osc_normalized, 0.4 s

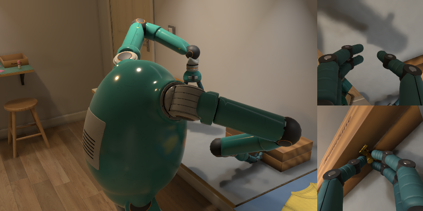R 447 -171 50, 92 3 -38, -27 -67 -69, 7, tips 0 -14 145, 12 11 146, -12 8 146. L 404 253 173, 0 0 -100, 87 -49 0, 24, tips 0 21 146, 12 -20 147, -12 -20 147. Base. Camera -540 -1087 796, 45 81 -37, 87 -50 -2

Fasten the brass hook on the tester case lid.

[0.000, 0.000, 0.000, 0.000, 0.000, 0.000, 0.67, 0.000, -0.024, 0.002, 0.000, 0.015, 0.001, 0.000, 0.019, 0.000, 0.000, 0.000, 0.000, 0.000, 0.000, 0.000, 0.61, 0.000, 0.000, 0.000, 0.000, 0.000, 0.000, 0.000, 0.000, 0.000, 0.000, 0.000, 0.000]
